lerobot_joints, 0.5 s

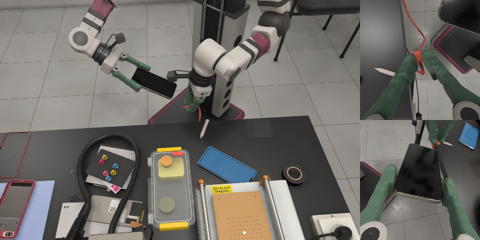R joints 33 -1 30 -123 88 -123, 381 40 94, -38 77 -52, 90 44 0, 71. L joints -4 18 99 -152 87 -31, 338 212 51, 13 -17 -98, -54 -84 8, 9. Torso joints 840. Camera 813 581 755, -46 -40 -79, -65 76 0
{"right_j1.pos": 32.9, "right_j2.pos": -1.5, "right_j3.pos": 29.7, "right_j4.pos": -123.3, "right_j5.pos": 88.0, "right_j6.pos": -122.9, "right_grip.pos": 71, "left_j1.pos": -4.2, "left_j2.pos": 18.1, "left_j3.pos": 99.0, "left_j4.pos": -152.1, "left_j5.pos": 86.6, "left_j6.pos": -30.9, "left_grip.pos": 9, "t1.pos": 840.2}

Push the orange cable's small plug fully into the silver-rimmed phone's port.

{"right_j1.pos": 33.0, "right_j2.pos": -1.4, "right_j3.pos": 29.5, "right_j4.pos": -123.1, "right_j5.pos": 88.1, "right_j6.pos": -123.0, "right_grip.pos": 62, "left_j1.pos": -9.7, "left_j2.pos": 17.1, "left_j3.pos": 102.5, "left_j4.pos": -147.0, "left_j5.pos": 84.6, "left_j6.pos": -63.3, "left_grip.pos": 0, "t1.pos": 840.3}
